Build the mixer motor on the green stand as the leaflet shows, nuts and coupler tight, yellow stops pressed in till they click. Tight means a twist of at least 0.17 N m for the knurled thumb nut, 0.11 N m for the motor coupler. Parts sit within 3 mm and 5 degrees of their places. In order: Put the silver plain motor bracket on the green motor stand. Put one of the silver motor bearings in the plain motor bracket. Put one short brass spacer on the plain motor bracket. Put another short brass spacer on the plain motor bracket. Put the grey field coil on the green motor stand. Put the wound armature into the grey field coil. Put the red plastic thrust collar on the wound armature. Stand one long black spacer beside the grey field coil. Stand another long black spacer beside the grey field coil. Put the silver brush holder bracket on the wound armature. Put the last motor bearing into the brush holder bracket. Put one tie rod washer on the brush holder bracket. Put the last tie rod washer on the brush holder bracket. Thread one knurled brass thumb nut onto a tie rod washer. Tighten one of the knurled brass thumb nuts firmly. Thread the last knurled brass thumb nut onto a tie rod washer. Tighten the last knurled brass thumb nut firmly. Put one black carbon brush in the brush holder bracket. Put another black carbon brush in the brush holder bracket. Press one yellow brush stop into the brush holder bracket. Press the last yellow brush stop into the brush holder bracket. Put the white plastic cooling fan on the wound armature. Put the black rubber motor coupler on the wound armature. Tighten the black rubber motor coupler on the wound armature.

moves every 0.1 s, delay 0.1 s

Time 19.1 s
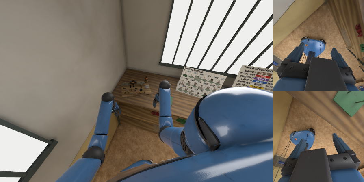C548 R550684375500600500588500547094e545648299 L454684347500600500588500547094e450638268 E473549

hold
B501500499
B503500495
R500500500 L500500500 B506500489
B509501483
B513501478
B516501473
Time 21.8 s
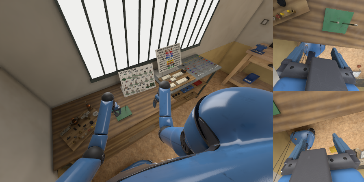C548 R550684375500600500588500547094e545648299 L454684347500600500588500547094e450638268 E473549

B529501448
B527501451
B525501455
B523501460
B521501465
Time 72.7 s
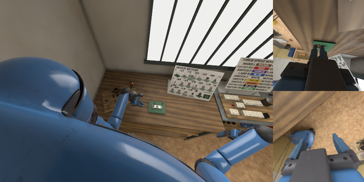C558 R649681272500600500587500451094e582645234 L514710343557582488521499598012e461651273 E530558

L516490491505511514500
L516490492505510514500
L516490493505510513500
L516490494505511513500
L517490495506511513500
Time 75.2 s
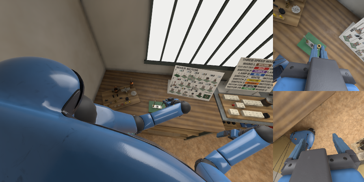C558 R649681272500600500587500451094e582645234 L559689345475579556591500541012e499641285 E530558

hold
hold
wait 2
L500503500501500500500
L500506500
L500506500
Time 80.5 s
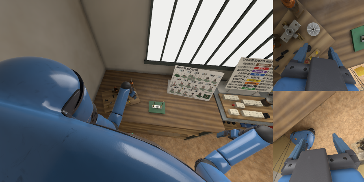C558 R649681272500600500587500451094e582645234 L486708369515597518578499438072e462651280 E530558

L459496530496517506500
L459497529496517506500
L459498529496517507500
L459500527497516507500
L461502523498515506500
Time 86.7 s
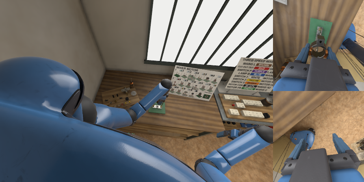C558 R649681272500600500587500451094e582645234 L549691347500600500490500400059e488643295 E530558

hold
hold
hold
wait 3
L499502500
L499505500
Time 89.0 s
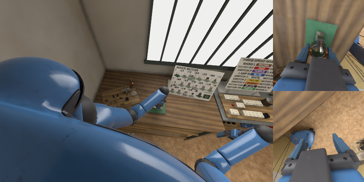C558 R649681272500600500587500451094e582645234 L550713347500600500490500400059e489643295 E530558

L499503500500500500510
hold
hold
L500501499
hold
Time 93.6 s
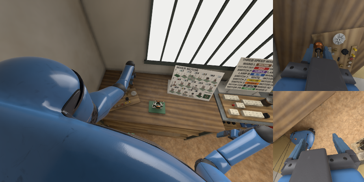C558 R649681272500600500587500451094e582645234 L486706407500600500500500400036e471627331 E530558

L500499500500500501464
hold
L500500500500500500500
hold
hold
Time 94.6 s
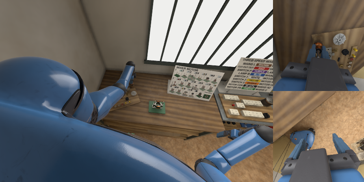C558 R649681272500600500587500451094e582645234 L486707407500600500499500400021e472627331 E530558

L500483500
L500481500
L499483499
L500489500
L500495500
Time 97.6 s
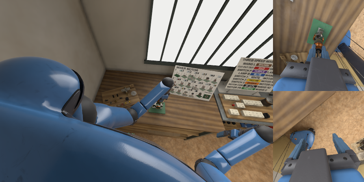C558 R649681272500600500587500451094e582645234 L550686347500600500508500400021e490642296 E530558

L500498500
hold
hold
hold
L500505500
L500511500
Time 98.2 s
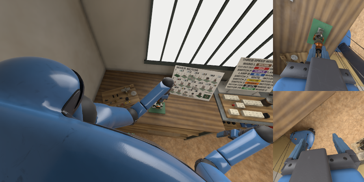C558 R649681272500600500587500451094e582645234 L550686347500600500507500400021e490642296 E530558

L500513500
L500514500
L500518500
L499522499
L499520499
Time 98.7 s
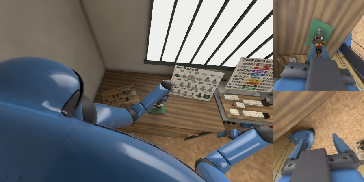C558 R649681272500600500587500451094e582645234 L550695347500600500507500400021e489643296 E530558

L500515500
L500509500
L500506500
hold
hold
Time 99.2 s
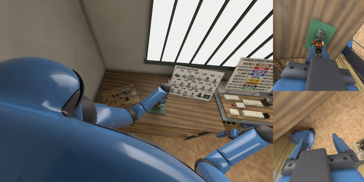C558 R649681272500600500587500451094e582645234 L550704347500600500507500400021e489643295 E530558

hold
hold
hold
L500498499
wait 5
L500502500
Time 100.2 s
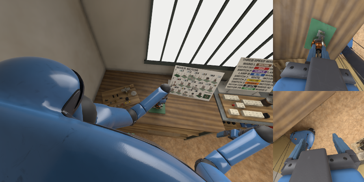C558 R649681272500600500587500451094e582645234 L550704347500600500507500400021e489643295 E530558

L500506500500500500514
L500505500500500500511
hold
hold
L499499499
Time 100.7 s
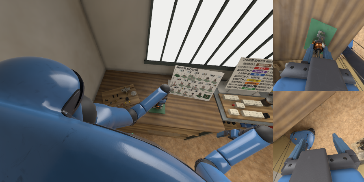C558 R649681272500600500587500451094e582645234 L550705347500600500507500400035e489643295 E530558

hold
hold
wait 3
L490493499
L481486499
L474482498
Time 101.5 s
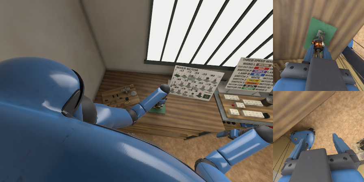C558 R649681272500600500587500451094e582645234 L548704347500600500507500400032e488643295 E530558

L471481498
L471481498
L471483499500499500503
L467488500
L461495502500498501497
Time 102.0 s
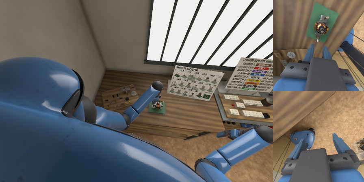C558 R649681272500600500587500451094e582645234 L533694346501600500508500400032e478648289 E530558

L456504505500497501500
L452510508500496500492
L450513510500496500500
L451515511500496501500
L452516511500496501500
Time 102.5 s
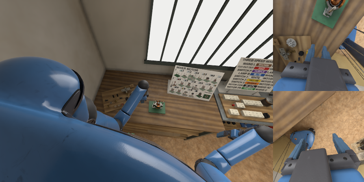C558 R649681272500600500587500451094e582645234 L509697349501600500514500401027e467650282 E530558

L453516510500496501500
L452517509500497501500
L452518507500497500503
L456518503501497500500
L461518500501497501500
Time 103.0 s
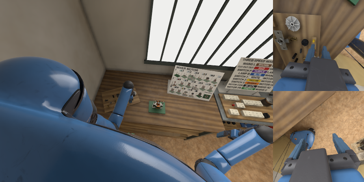C558 R649681272500600500587500451094e582645234 L482706354501600499520499402027e462651277 E530558

L468517498500497501500
L475515497500498501503
L482511497500499501495
L488507498500499501500
L494503499
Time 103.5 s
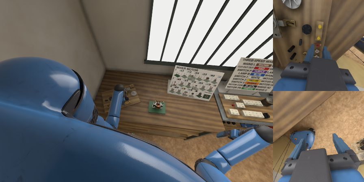C558 R649681272500600500587500451094e582645234 L466714353500600499525499403030e460651273 E530558

L499501500501500500505
hold
hold
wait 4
L500500501
hold
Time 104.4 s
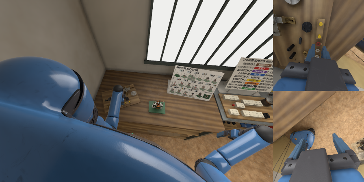C558 R649681272500600500587500451094e582645234 L465715352500600500525500403025e460651273 E530558

L500500500
hold
L500501500
L500506500
L500512500500499500500
L500516500
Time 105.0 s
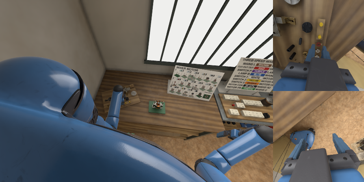C558 R649681272500600500587500451094e582645234 L465717353500600500525500403025e460651273 E530558

L500516500
L500512500
L500508500
hold
L500501500
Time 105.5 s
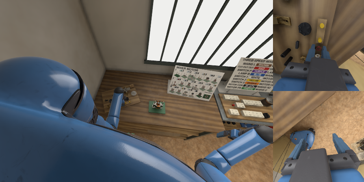C558 R649681272500600500587500451094e582645234 L465724353500600500526500403025e460651274 E530558

L500500500500500500475
hold
hold
hold
hold
hold
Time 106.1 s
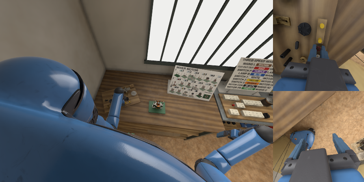C558 R649681272500600500587500451094e582645234 L465724353500600500526500403017e460651274 E530558

L500498500
L500491500
L500485500
L499483499
L499485500
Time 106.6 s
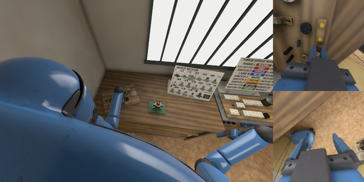C558 R649681272500600500587500451094e582645234 L465720353500600500526500403017e460651273 E530558

L500491500
hold
hold
hold
L508495502
L517489503
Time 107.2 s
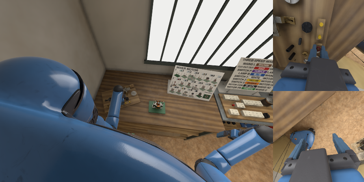C558 R649681272500600500587500451094e582645234 L465717353500600500526500403017e460651273 E530558

L528482504
L538478503
L544476501
L547477498
L548478495
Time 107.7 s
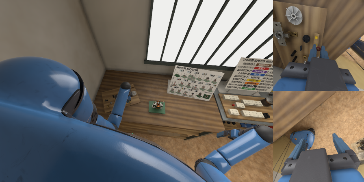C558 R649681272500600500587500451094e582645234 L482707355499600500526501403017e462651277 E530558

L549478493499501499500
L548479491
L548479490
L548479490
L549479491
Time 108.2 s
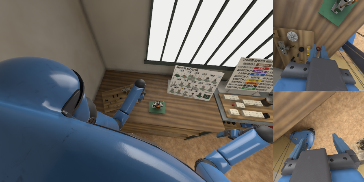C558 R649681272500600500587500451094e582645234 L508695351500600500525500403017e468650283 E530558

L549480491
L549482492
L547485494
L544489496
L537497499
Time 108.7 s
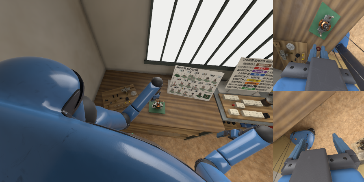C558 R649681272500600500587500451094e582645234 L535685347500600500525500403017e481646292 E530558

L530503501
L520505502
L513505502
L506504501
hold
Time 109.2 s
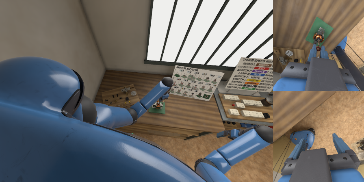C558 R649681272500600500587500451094e582645234 L550686347500600499525499403017e490642296 E530558

hold
hold
hold
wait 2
L500504500
L500509500501501501500
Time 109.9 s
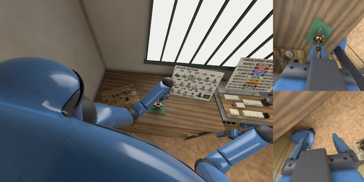C558 R649681272500600500587500451094e582645234 L550686347500600500525499403017e490642296 E530558

L500509500
L500508500
L499506500
L499505500
L500503500
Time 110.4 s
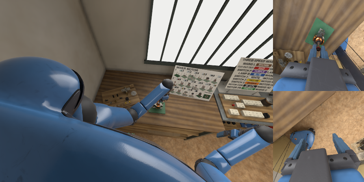C558 R649681272500600500587500451094e582645234 L550691347499600500524500403017e490642296 E530558

hold
hold
L500506500
L500514500
L500517500
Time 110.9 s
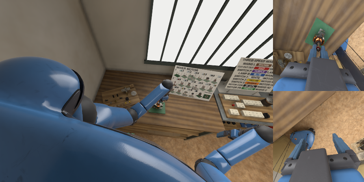C558 R649681272500600500587500451094e582645234 L550693348499600500524500403017e490643296 E530558

L499517500
L500513500
L500509500500500499514
L500504499500500500508
hold
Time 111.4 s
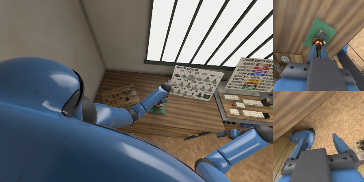C558 R649681272500600500587500451094e582645234 L550701347500600500524500403017e489643295 E530558

L500499500
hold
hold
hold
hold
L500489500
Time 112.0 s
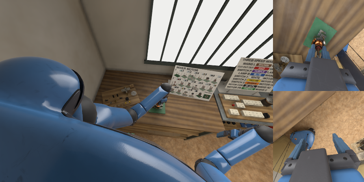C558 R649681272500600500587500451094e582645234 L550701347499600500524500403025e489643295 E530558

L500477500
L500469500
L499467500
L496470501
L491476503
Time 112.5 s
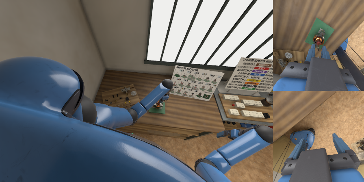C558 R649681272500600500587500451094e582645234 L550689348500600501524501403025e490642296 E530558

L479484506
L468493510
L459502514
L453509516500499500500
L452513516
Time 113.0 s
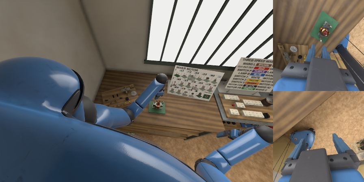C558 R649681272500600500587500451094e582645234 L537682352500600500524500403025e484644296 E530558

L453514516500500500500
L453515517
L453516517
L453516517
L453516517
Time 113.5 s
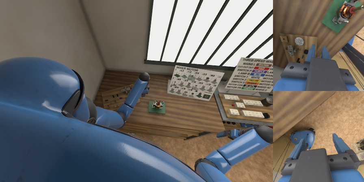C558 R649681272500600500587500451094e582645234 L510690361500600500525500403025e472648292 E530558

L453516517
L453515516
L453515516
L454515517
L454516516
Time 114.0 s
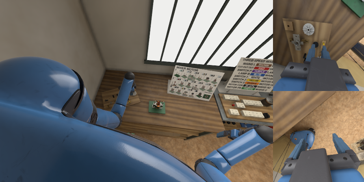C558 R649681272500600500587500451094e582645234 L484699369500600500525500403025e465649292 E530558

L453516515
L456515512500499500500
L460514509
L467513506
L473512502
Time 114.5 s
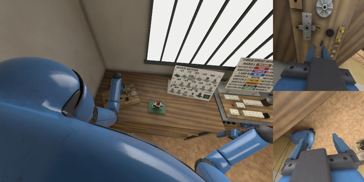C558 R649681272500600500587500451094e582645234 L460707376501600500525499403025e460647296 E530558

L481509500
L488506499
L494503499
hold
L500500500
